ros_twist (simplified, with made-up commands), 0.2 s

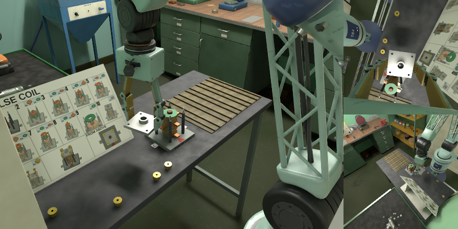R 553 -111 151, 0 1 -100, 100 6 0, 95. Base. Camera 57 509 693, 44 -71 -55, -85 -53 0

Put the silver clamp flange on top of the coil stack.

twist: {linear: {x: -0.026, y: -0.191, z: 0.057}, angular: {x: 0.03, y: 0.00, z: -0.37}}
gripper: {position: 0.084}
cmd_vel: {linear: {x: 0.000, y: 0.000}, angular: {z: 0.00}}
